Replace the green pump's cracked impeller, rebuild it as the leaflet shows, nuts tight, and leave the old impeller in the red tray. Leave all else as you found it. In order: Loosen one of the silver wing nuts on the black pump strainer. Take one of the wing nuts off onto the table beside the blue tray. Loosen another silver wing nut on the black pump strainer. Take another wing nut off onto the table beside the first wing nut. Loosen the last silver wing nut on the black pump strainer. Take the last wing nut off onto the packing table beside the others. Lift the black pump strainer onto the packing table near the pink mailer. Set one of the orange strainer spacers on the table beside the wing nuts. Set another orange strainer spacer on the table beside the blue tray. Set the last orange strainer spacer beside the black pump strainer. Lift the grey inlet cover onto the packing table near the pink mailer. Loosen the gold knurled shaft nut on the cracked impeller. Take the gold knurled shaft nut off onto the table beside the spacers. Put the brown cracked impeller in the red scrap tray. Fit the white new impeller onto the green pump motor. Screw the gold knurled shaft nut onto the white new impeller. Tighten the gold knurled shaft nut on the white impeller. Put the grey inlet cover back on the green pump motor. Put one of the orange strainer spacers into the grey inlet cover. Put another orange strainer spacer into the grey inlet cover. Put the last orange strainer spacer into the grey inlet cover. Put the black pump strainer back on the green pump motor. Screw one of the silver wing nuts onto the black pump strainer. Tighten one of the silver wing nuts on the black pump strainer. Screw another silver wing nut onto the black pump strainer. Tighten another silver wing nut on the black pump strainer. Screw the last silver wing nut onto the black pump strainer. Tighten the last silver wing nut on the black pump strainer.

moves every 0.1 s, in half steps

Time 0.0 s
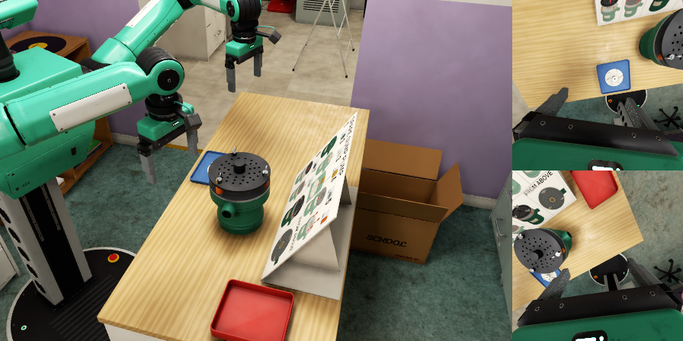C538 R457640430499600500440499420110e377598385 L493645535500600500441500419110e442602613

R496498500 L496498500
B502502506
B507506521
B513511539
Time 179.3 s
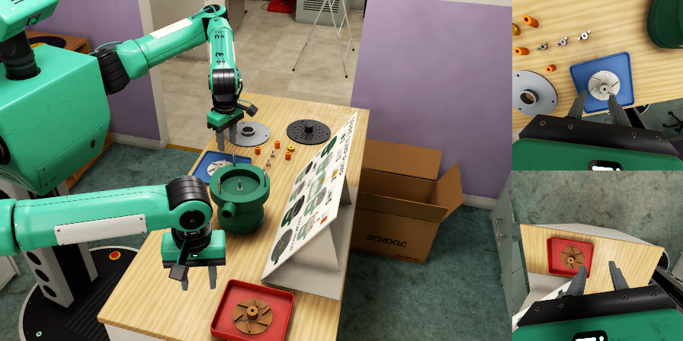C538 R473675380500600500400500493042e383615361 L478694523500600500439500421042e465630615

L476528488498494500500
L488514496
hold
L498498500
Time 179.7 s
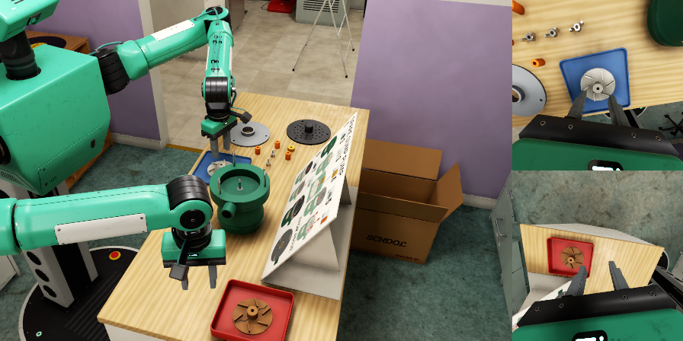C538 R473675381500600499400500493042e383615361 L475698522500600499441500419042e466631614

hold
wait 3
R496498500 L500500500
hold
hold
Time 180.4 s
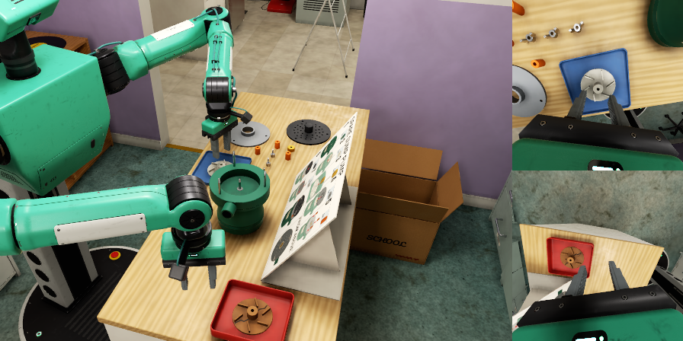C538 R473675380500600499400500493042e382615361 L475698522500600499441500419042e466631614

hold
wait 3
L494516500
L492536500502500500500
L492550500
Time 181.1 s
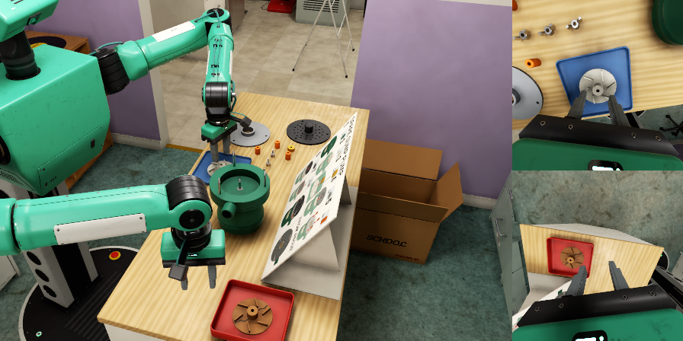C538 R473675380500600499400500493042e382615361 L474703522500600500441500419042e467632613

L494552500
L496542500
L498528500
L498512500
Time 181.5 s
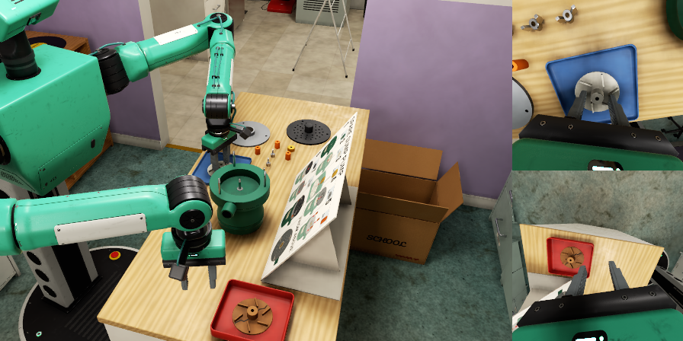C538 R473675380500600499400500493042e382615361 L474711522500600500441500419042e469635612

hold
L498498500
L498498500500500500460
L498498500500500500460
L498498500500500500460
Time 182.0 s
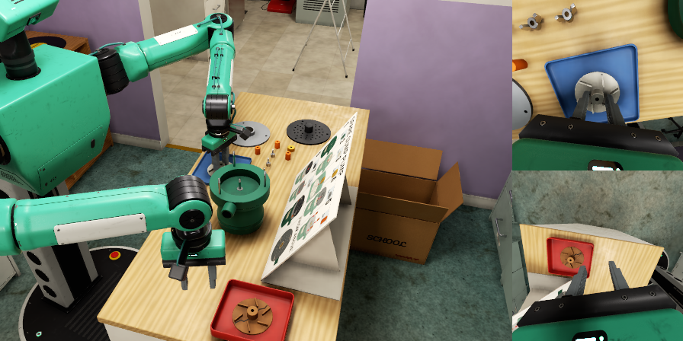C538 R473675380500600499400500493042e382615361 L474711522500600500441500419024e469636612

L498498500500500500476
hold
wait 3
L498484500e500488500
L498468500
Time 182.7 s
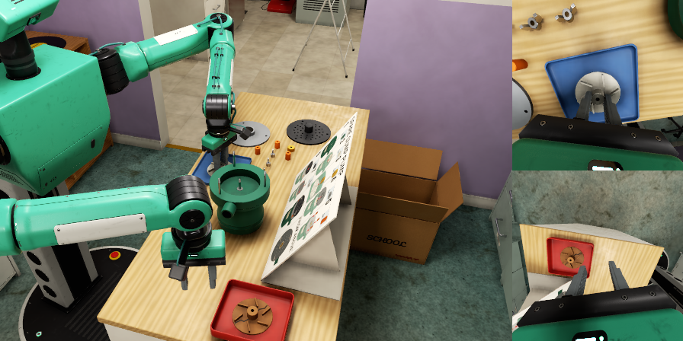C538 R473675380500600499400500493042e382615361 L474710522500600500441500419024e468635612

L498454498
L500444496
L502424488
L506404480e504458486
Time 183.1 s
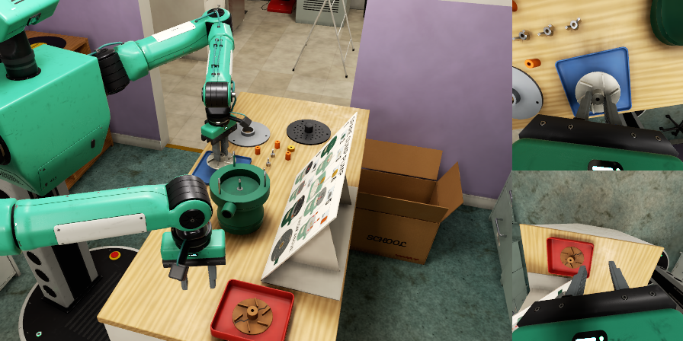C538 R473675381500600499400500493042e382615361 L475699521500600500441500419024e468631612

L508390470
L510384462
L512384454
L516392444e520444440
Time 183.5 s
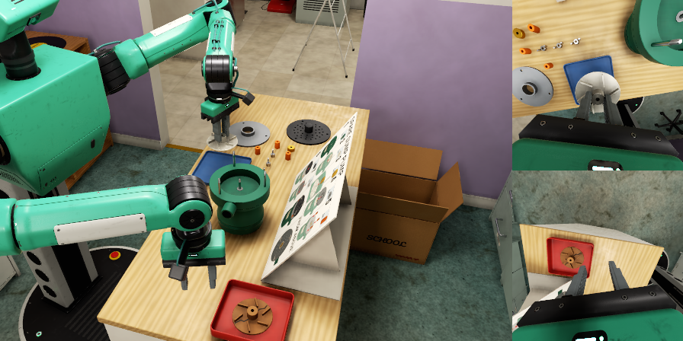C538 R473675380500600499400500494042e382615361 L477675513500600500441500420024e470621605

L524410426e526442422
L528432408
L533456392
L535476386
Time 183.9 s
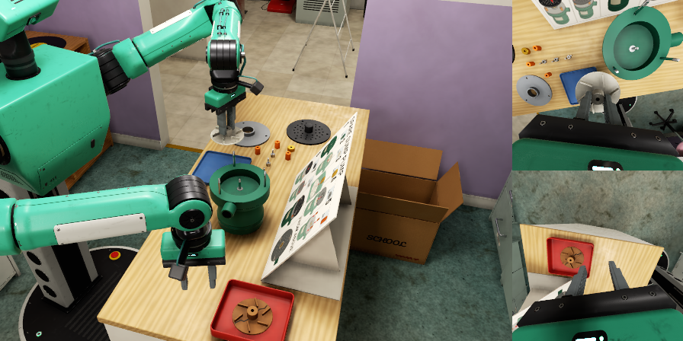C538 R473675380500600499400500493042e382615361 L483660495499600501441500420024e475610587

L533488386e527480384
L531492396e519486392
L526496416e514494412
L520502438
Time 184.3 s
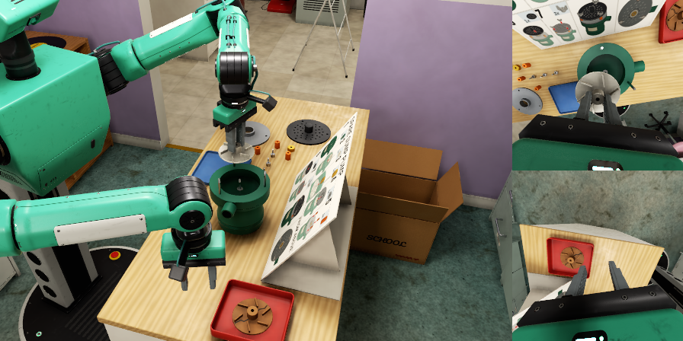C538 R473675380500600500400500493042e382615361 L489658473499600501441500420024e479607565

L512512464
L504520486
L500516498
hold
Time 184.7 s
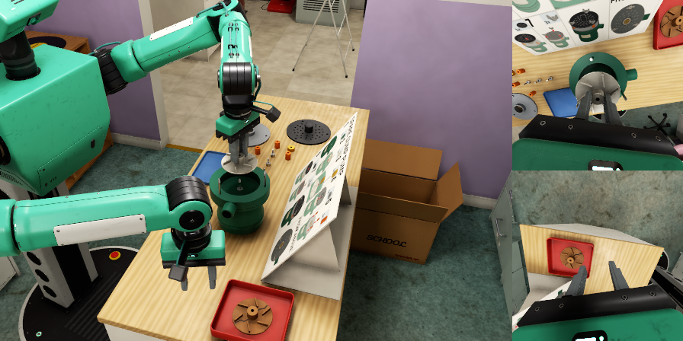C538 R473675380500600500400500493042e382615361 L491662468500600500441500420024e480608560

hold
hold
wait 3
L498498504
hold
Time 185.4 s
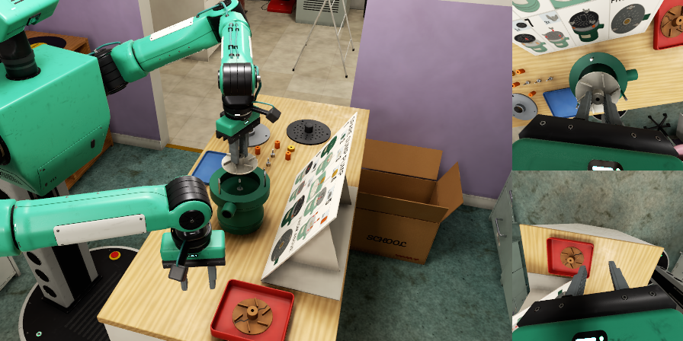C538 R473675380500600500400500494042e382615361 L491662468500600500441500420024e480608560

hold
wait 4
L496512500
L494528498498500498500
L496540498
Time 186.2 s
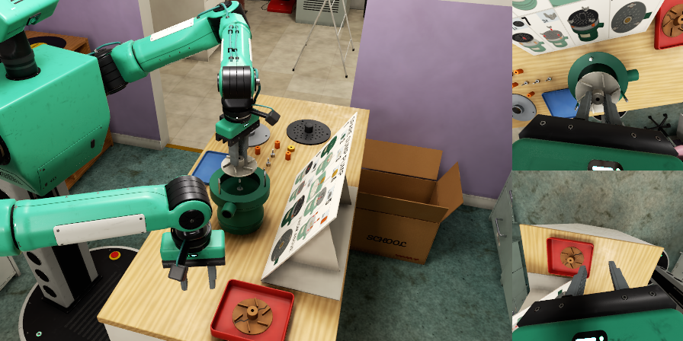C538 R473675380500600500400500493042e382615361 L491665468500600500441500420024e481610560

L498542500
L498540502e506516494
L498534502e504512496
L498524502
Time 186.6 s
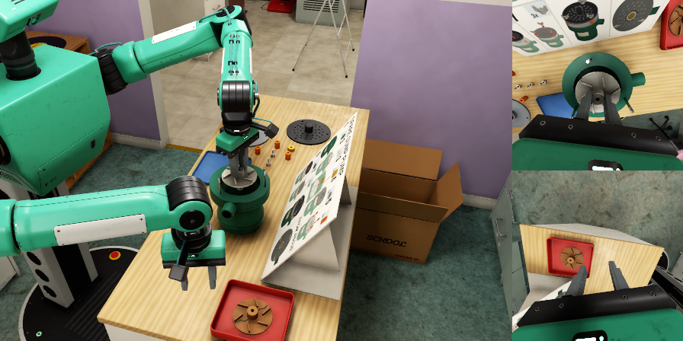C538 R473675380500600500400500493042e382615361 L491673468500600499441500420024e482613560

L498518502
L498508502
hold
hold
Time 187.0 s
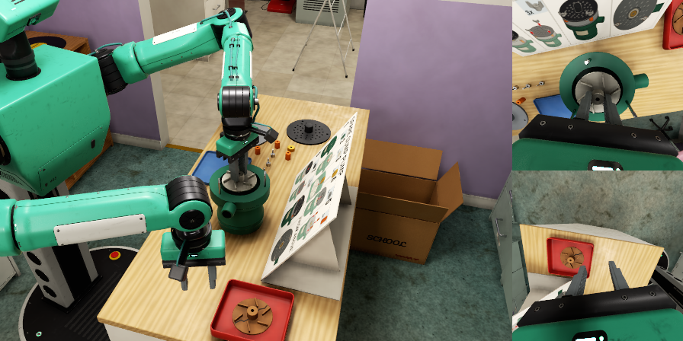C538 R473675380500600500400500493042e382615361 L491676468500600499441500420024e482614560

L498516502
L498532502
L498536502
L498542502
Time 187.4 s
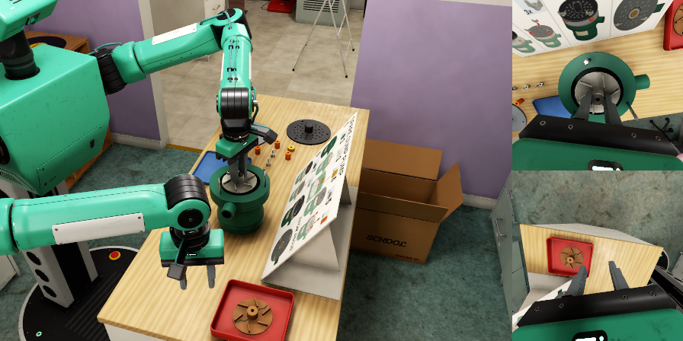C538 R472674381500600499400500493042e382615361 L491677468502600499441500419024e483615560

L498544502502500504500
hold
hold
R494494502500500498500
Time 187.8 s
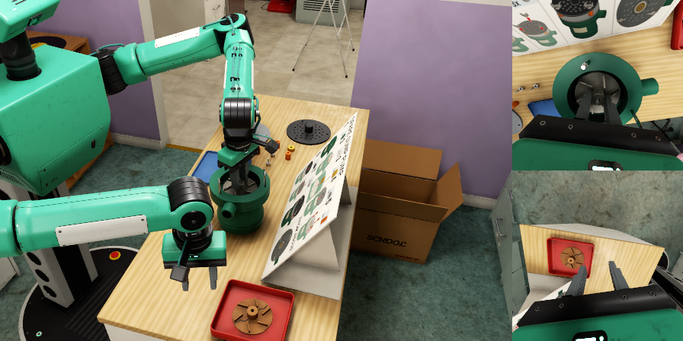C538 R473675380500600500400500493042e382615361 L491683468500600500441500419024e484618560

hold
L498498500500500500519
hold
hold
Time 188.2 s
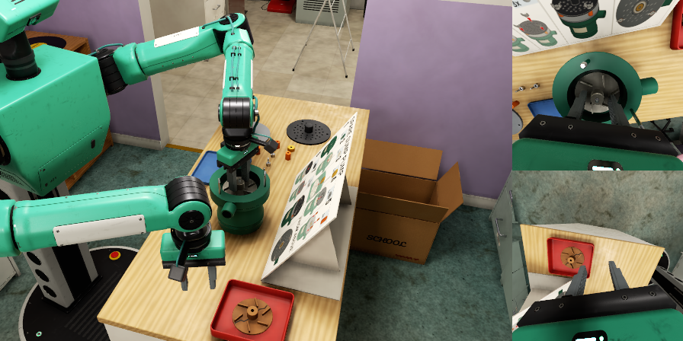C538 R473675380500600500400500493042e382615360 L491683468500600500441500419043e484618560

hold
hold
hold
L498476502
L498450502e494478498
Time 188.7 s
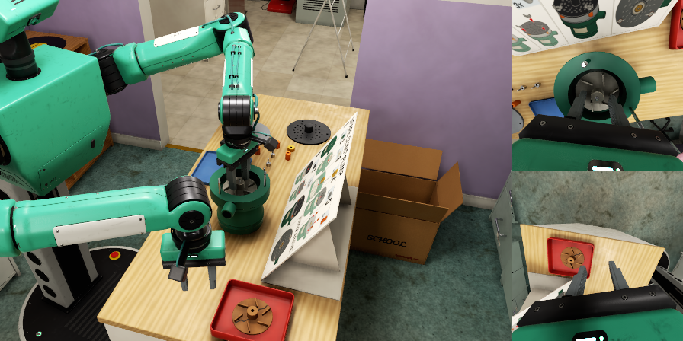C538 R473675380500600500400500493042e382615360 L491680468500600500441500419043e483617560

L500428506500502500500e490468502
L504422514500504500500e488468508
L514436534500506500500
L524458556500510500500
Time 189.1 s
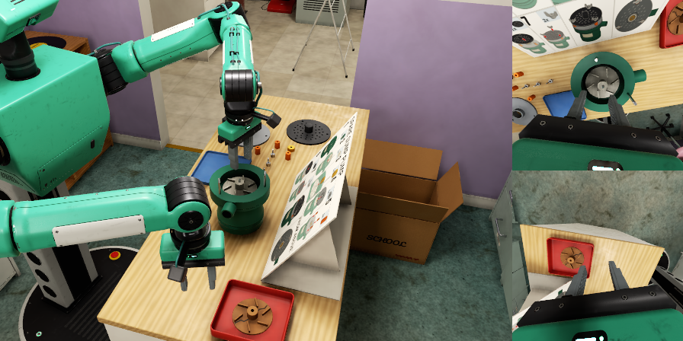C538 R473675380500600500400500493042e382615360 L493667472500600500438500421043e481611563

L538482584500518500500
L549494608500524500500e490520586
L555504620500530500500e484524594
L553512622502534500500e480530592
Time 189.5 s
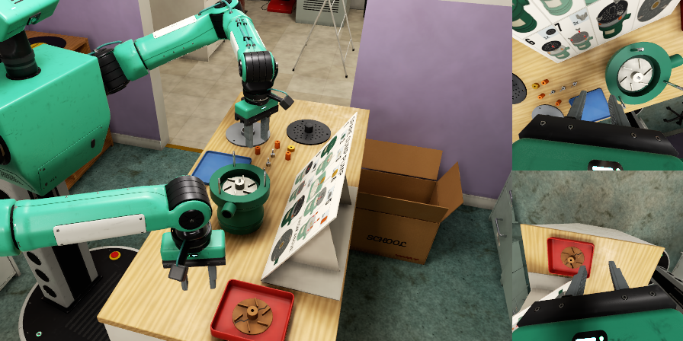C538 R473675380500600500400500493042e382615360 L504666494500600499424499434043e479614581

L553528620502536500500e480540584
L553542614502538500500e478544578
L551558610500540500500e478546570
L547570604500540500500e478548562
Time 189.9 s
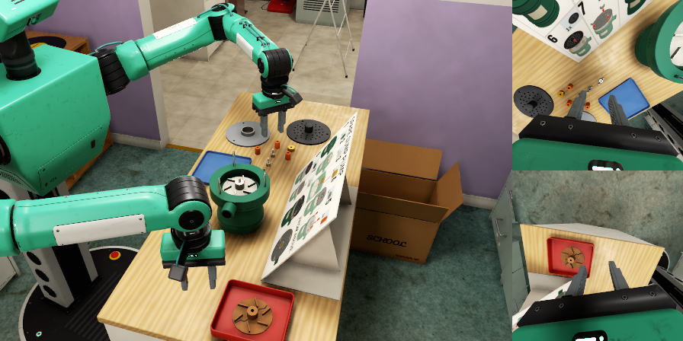C538 R473675380500600500400500493042e382615360 L515676518500600499409499458043e474623599

L545578600502538500500e478544554
L543580598502536500500e476542550
L543578596500534498500e478538542
L543576596500530498500
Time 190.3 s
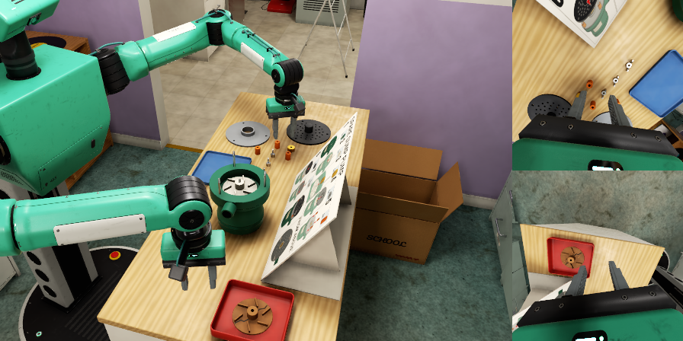C538 R473675380500600500400500493042e382615360 L525693538500600499402500482043e469632611

L538574588502524500500
L530566572502518500500
L518552544500510498500
L508534520500504498500
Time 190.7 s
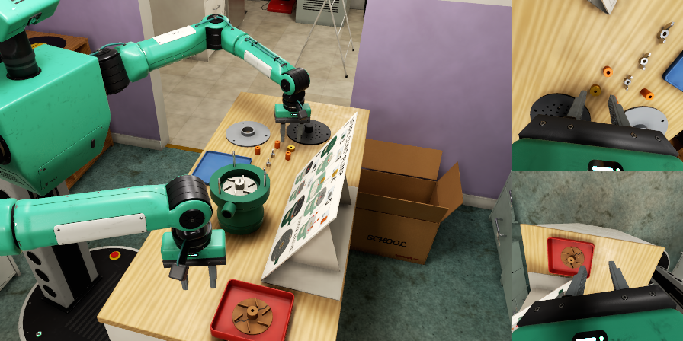C538 R473675381500600500400500493042e382615360 L531706551500600499400500493043e465638616

L502516506
hold
hold
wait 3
L496496496
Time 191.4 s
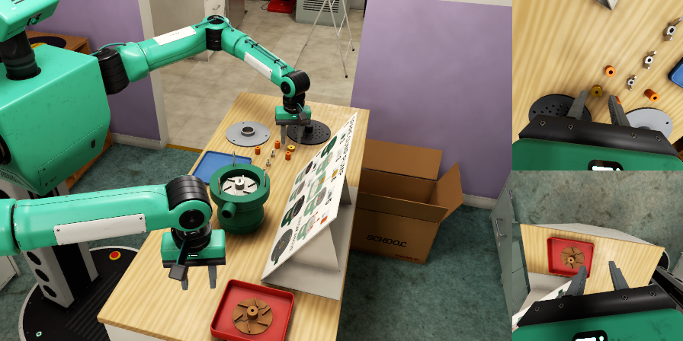C538 R473675380500600500400500493042e382615360 L531708551500600500400500493043e465639616

hold
hold
hold
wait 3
L500516500500502500500
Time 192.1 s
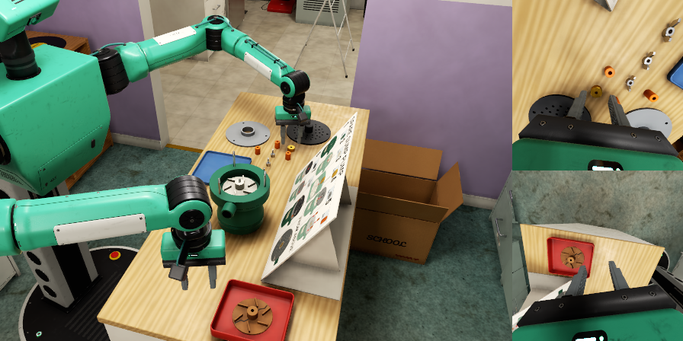C538 R473675380500600500400500493042e382615360 L531708551500600500400500493043e465639616

L502534500
L502538500e510506488
L500526500e508500490
L498512500
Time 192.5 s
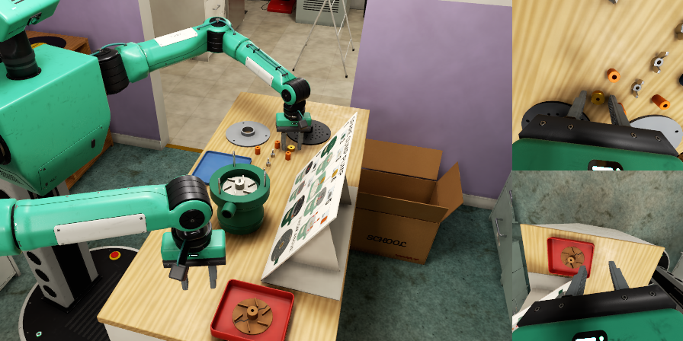C538 R473675380500600500400500493042e382615360 L532715551500600500400500494043e467640615

hold
hold
L498496500500500500460
L498496500500500500460
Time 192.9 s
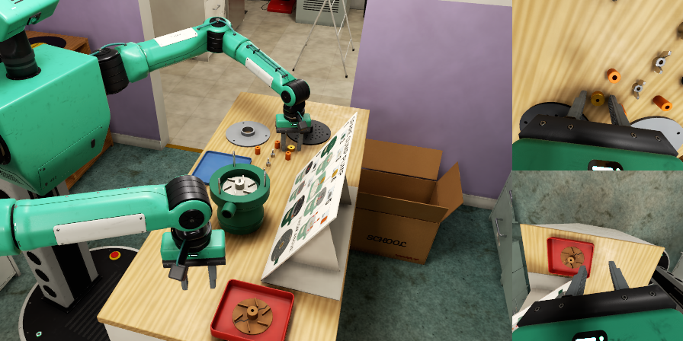C538 R473675380500600500400500493042e382615360 L532715551500600500400500494039e467640615

L498498498500500500461
hold
hold
hold
L496480498
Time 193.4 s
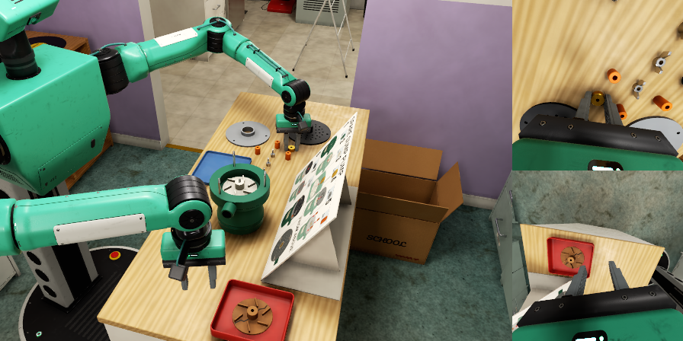C538 R473675380500600500400500493042e382615360 L532715551500600500400500494025e467640615

L494460494
L488438480500490500500
L480424464500476500500
L470414438502452500500
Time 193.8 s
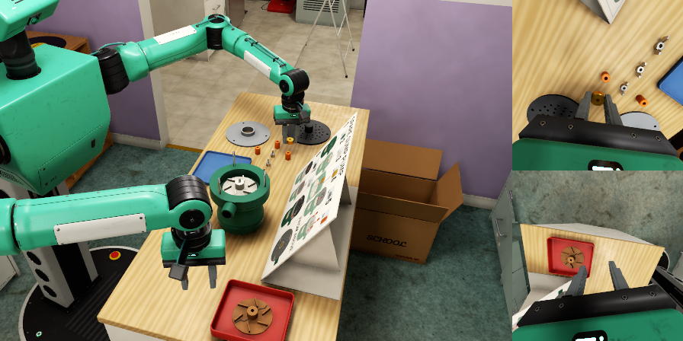C538 R473675381500600500400500493042e382615360 L529702546500600499402500482025e466637615

L460410418502428500500e522460464
L454412406500408500500
L452414406500398500500
L454418408500394500500e526458448
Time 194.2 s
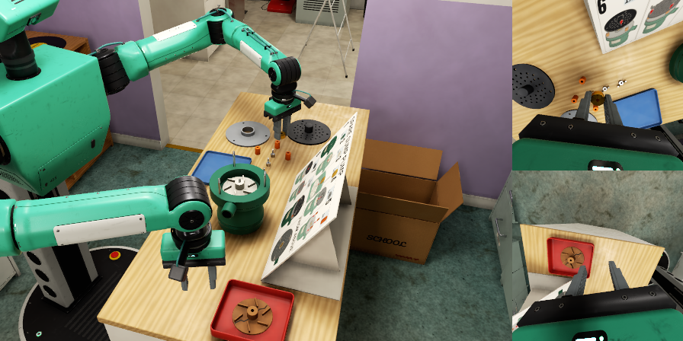C538 R473675380500600500400500494042e382615360 L520685527500600500434500425025e470630608

L456422412500392500500e524452444
L458428414498392500500e522454442
L456432412498390498500e522458438
L454440408500390498500e520454432
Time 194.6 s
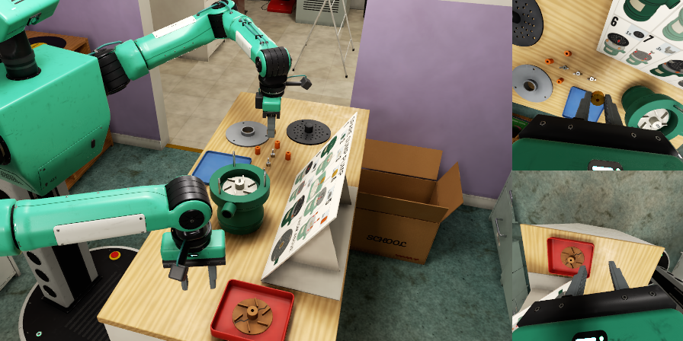C538 R473675380500600500400500493042e382615360 L511670509500600500505500400025e474620596

L449452402500390500500e520452422
L447468392498390500500e518452412
L443480386498394498500e515456404
L441492384500402498500e513462400
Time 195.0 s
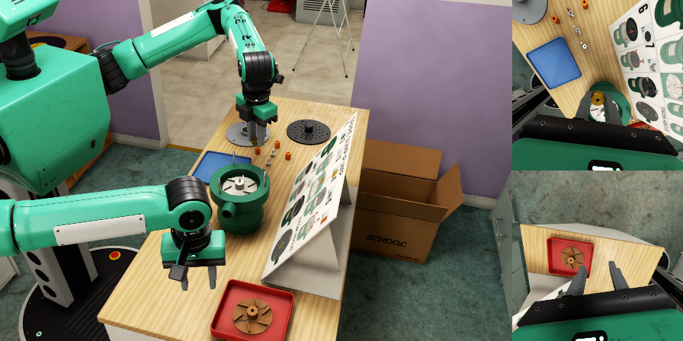C538 R473675380500600500400500493042e382615360 L500665487500600500573500432025e477610579

L443496388498414500500e509468398
L454502408498436500500
L466508434498458500500
L478518462498476500500
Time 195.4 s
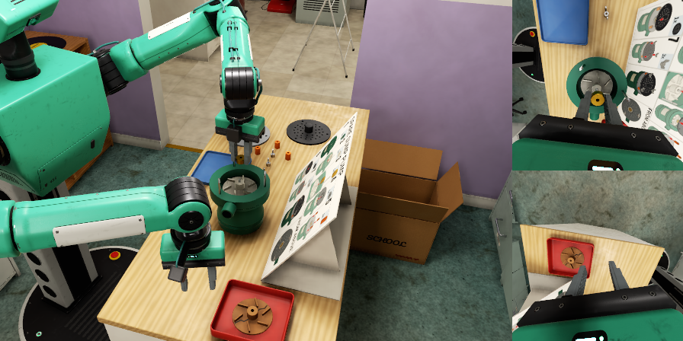C538 R473675380500600500400500493042e382615360 L491666469500600500594500467025e478604562

L488524482498488500500
L496516496
hold
hold
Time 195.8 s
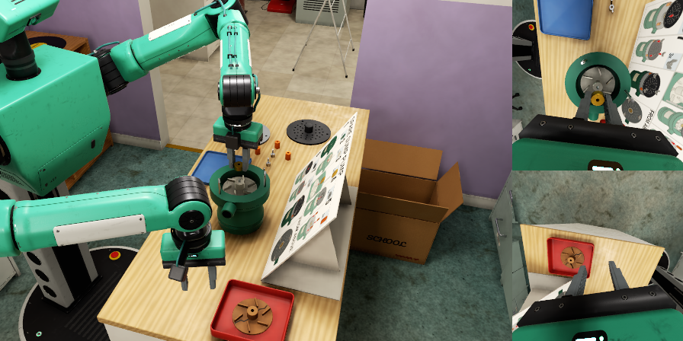C538 R473675380500600500400500493042e382615360 L491669468500600499595500470025e479605560

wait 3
L498500504
L500500504
hold
L498498502
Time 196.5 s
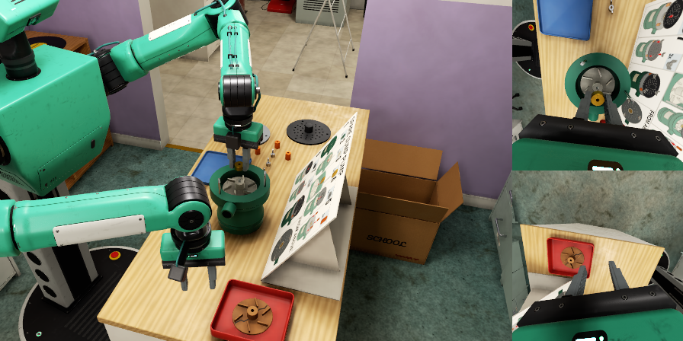C538 R473675380500600500400500493042e382615360 L491669468500600500595500470025e479606560

hold
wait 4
L498514500
L498528500502500498500
L500538500
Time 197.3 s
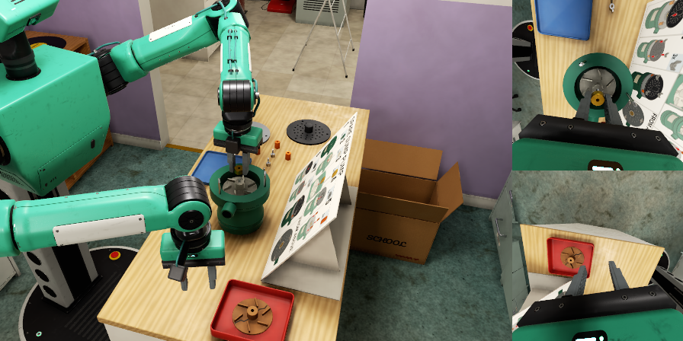C538 R473675380500600500400500493042e382615360 L491673468500600500595500470025e480607559

L500536500e506512490
L498528502
L498518502
L498508502
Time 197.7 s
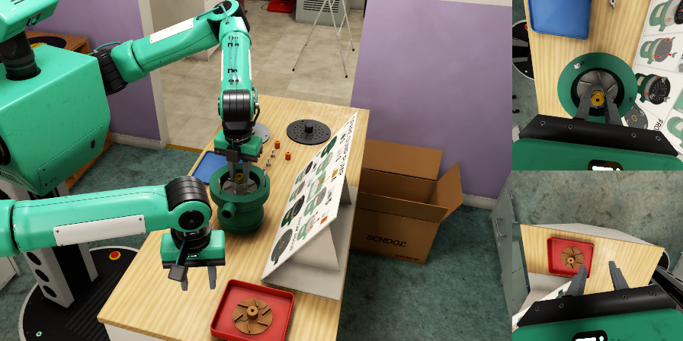C538 R473675380500600500400500493042e382615360 L491679468501600500595500470025e481609559

hold
hold
L498500502
L498504502500508500500
L498504500500548500500
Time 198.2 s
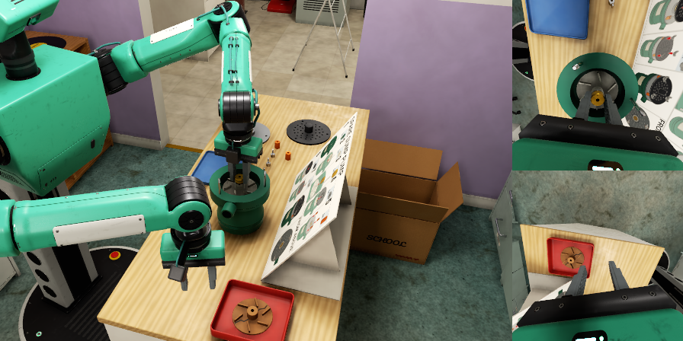C538 R473675380500600500400500493042e382615360 L491679468501600500594500465025e481609559

L498502500500592500500e508522498
L498502502500616502500
L498502502502622502500e510528498
L498502502502622502500
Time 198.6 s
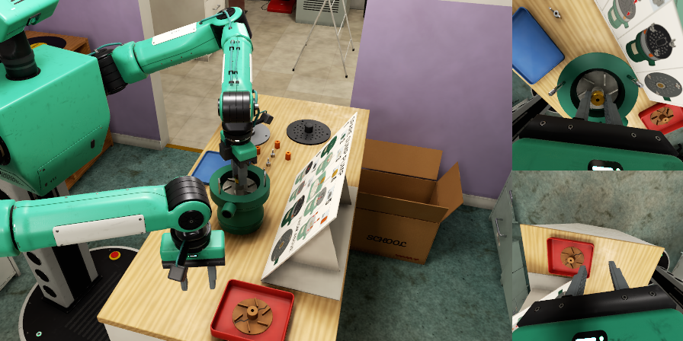C538 R473675380500600500400500493042e382615360 L491679468501600500539500408025e482614560

L498502502502622502500e508522496
L498502502502622502500
L498502500502624502500
L498502500502624502500e506522494
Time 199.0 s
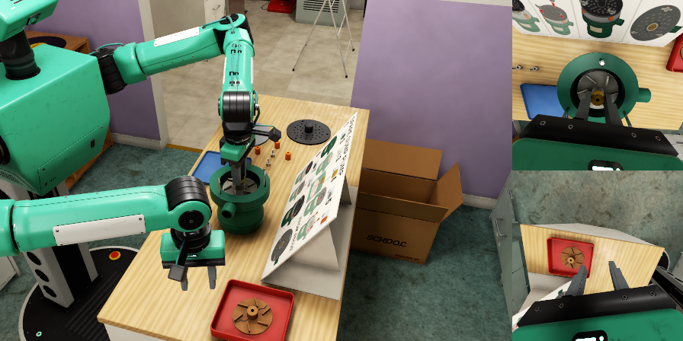C538 R473675380500600500400500493042e382615360 L491679468500600500455500411025e484618560

L498502500502622500500
L498502500502622500500
L498502500502622500500e506520492
L498502500502622500500
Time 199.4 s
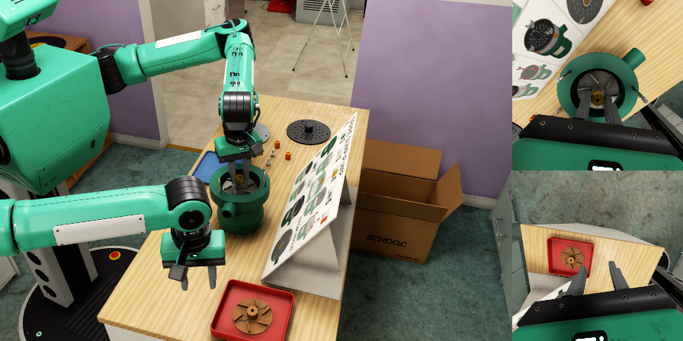C538 R473675380500600500400500493042e382615360 L491679468500600500403500477025e485622561

L498502500502622500500e504514494
L498502500502624500500
L498502500502624500500
L498502500502622500500e504518492
